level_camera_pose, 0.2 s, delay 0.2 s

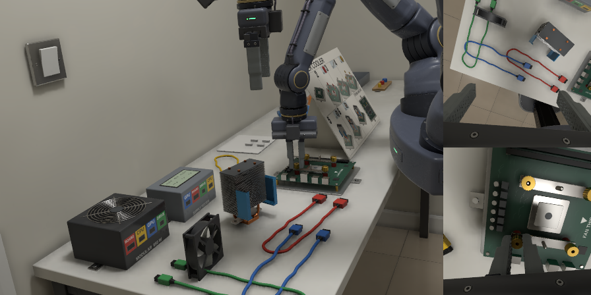R 151 447 1199, 0 100 -1, 97 0 -24, 14. L 55 157 889, 0 100 0, 20 0 98, 110. Base. Camera 500, -3 31 95, 100 10 0
R538612550500600499597500476014 L514539472500600500520500598110 B500500500

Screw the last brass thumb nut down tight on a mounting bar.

R538612550500600500567500426029
